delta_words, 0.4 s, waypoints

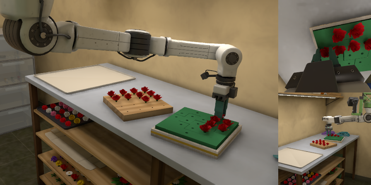R 326 422 988, 0 100 0, -59 0 -81, 28. Base. Camera 484, 1 33 94, 100 -4 0

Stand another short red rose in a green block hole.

R right 0 open 10 B500500500
